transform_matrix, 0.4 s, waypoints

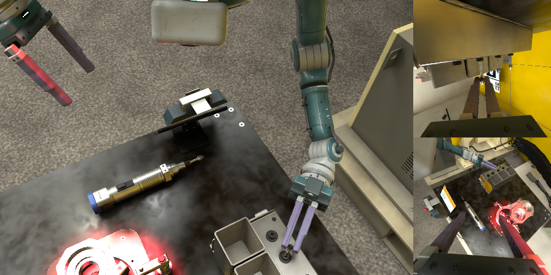R 337 -128 1072, 5 55 -84, 99 9 12, 80. L 402 299 823, 99 -14 -5, 14 99 0, 11. Camera 706 227 1553, -55 -18 -81, -31 95 0
right matrix: -0.137 0.989 0.050 0.337 0.833 0.088 0.547 -0.128 0.537 0.117 -0.836 1.072; gripper: 0.080
left matrix: -0.055 0.139 0.989 0.402 0.003 0.990 -0.139 0.299 -0.998 -0.005 -0.055 0.823; gripper: 0.011

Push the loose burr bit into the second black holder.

left matrix: -0.055 0.140 0.989 0.402 0.003 0.990 -0.140 0.299 -0.998 -0.005 -0.055 0.820; gripper: 0.000
